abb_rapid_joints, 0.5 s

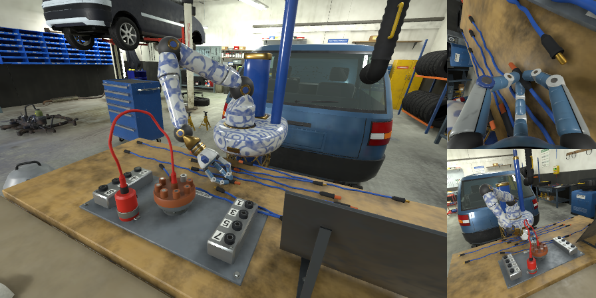R joints 52 59 29 129 34 30 23, 340 65 15, -3 77 -63, 2 -63 -77, 8, tips 0 -12 145, 12 4 145, -12 4 145. Torso joints 585. Base. Camera 965 318 432, -84 -37 -39, -42 91 3
MoveAbsJ [52.5,59.1,28.8,129.1,34.5,30.3,22.9], vmax, fine, tool0;
g_MoveTo 8.4;
Set_thumb [0.0,-11.8,144.5];
Set_index [11.9,3.9,144.9];
Set_middle [-11.7,3.8,145.2];
Set_torso [584.7];
Set_base [0.0,0.0,0.0];

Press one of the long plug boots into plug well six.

MoveAbsJ [52.9,54.2,30.0,131.2,35.2,32.5,24.6], vmax, fine, tool0;
g_MoveTo 0.0;
Set_thumb [0.0,-1.8,139.7];
Set_index [-3.8,-2.5,136.1];
Set_middle [4.5,-2.5,136.3];
Set_base [0.1,0.0,0.0];
